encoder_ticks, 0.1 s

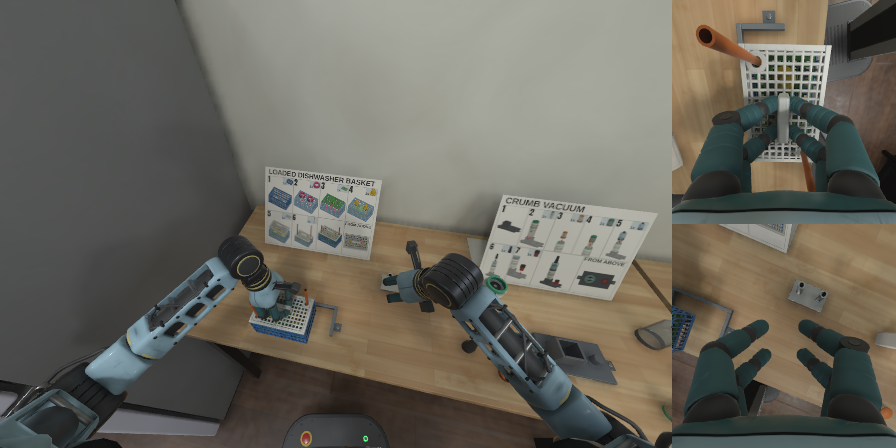R joints 2 32 -25 134 21 -95 120, 412 -164 394, 42 9 -90, 20 -98 -1, 30, tips 19 -23 131, 19 23 131, -19 23 131, -19 -23 131. L joints 18 35 -36 114 49 -98 34, 387 144 334, -3 -19 -98, -98 21 -1, 5, tips 19 10 130, 19 -11 131, -19 -11 131, -19 10 131. Torso joints 841. Base. Head 0 47. Camera 133 -1 926, 68 0 -73, 0 -100 0
2076,2417,1760,3575,2283,971,3413,30,19,-23,131,19,23,131,-19,23,131,-19,-23,131,2250,2448,1637,3343,2605,935,2432,5,19,10,130,19,-11,131,-19,-11,131,-19,10,131,841,0,0,2048,2048,2582

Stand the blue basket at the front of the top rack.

2076,2417,1760,3574,2282,971,3413,30,19,-23,131,19,23,131,-19,23,131,-19,-23,131,2159,2569,1725,3406,2673,970,2387,0,19,-17,113,19,29,99,-19,29,99,-19,-30,98,841,0,0,2048,2049,2582
